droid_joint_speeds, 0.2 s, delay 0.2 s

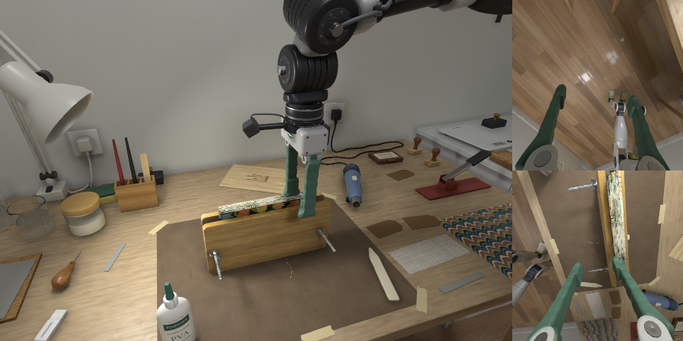R joints 146 35 -120 85 -75 20 92, 640 -351 180, 0 0 -100, 71 -71 0, 59. L joints 2 138 38 109 -73 36 143, 521 401 331, 0 0 -100, 0 -100 0, 124. Torso joints 367. Camera 475 117 517, 43 -76 -49, -88 -48 -2

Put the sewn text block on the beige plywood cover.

[-0.11, -0.31, -0.11, -0.68, -0.03, 0.23, -0.35, 0.55, 0.00, 0.00, 0.00, 0.00, 0.00, 0.00, 0.00, 0.00, 0.000]
